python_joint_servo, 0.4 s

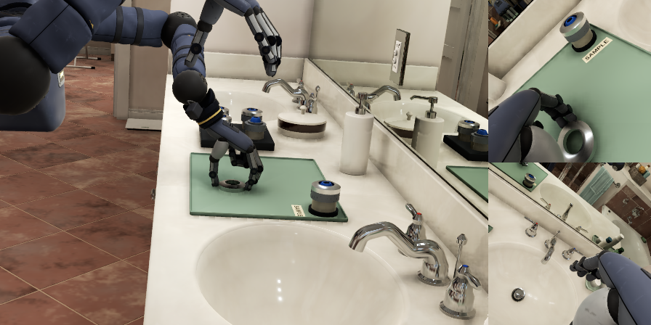R joints 85 88 -39 119 -92 103 -141, 390 -420 335, 0 0 -100, 98 -20 0, 96, tips 15 -12 123, 21 106 124, 4 106 125, -13 107 122, -28 104 102. L joints 86 16 -105 109 42 -74 93, 487 -40 18, 1 0 -100, -98 21 -1, 54, tips 15 -9 124, 24 -78 126, 6 -78 125, -10 -40 66, -21 -39 60. Torso joints 710. Base. Camera 202 -1426 497, 20 93 -29, 98 -19 8
right.servo_j([1.479, 1.533, -0.676, 2.081, -1.613, 1.792, -2.460])
right.gripper.move(0.096)
right.move_thumb(0.015, -0.012, 0.123)
right.move_index(0.021, 0.106, 0.124)
right.move_middle(0.004, 0.106, 0.125)
right.move_ring(-0.013, 0.107, 0.122)
right.move_little(-0.028, 0.104, 0.102)
left.servo_j([1.509, 0.283, -1.835, 1.909, 0.740, -1.294, 1.619])
left.gripper.move(0.054)
left.move_thumb(0.015, -0.009, 0.124)
left.move_index(0.024, -0.078, 0.126)
left.move_middle(0.006, -0.078, 0.125)
left.move_ring(-0.010, -0.040, 0.066)
left.move_little(-0.021, -0.039, 0.060)
torso.move(0.710)
base.move(0.000, 0.000, 0.000)

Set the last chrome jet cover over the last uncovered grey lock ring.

right.servo_j([1.478, 1.536, -0.676, 2.084, -1.611, 1.790, -2.459])
left.servo_j([1.535, 0.307, -1.824, 1.931, 0.770, -1.301, 1.607])
left.gripper.move(0.037)
left.move_thumb(0.016, -0.018, 0.124)
left.move_index(0.024, -0.074, 0.125)
left.move_middle(0.006, -0.074, 0.124)
left.move_ring(-0.009, -0.040, 0.061)
left.move_little(-0.020, -0.039, 0.056)
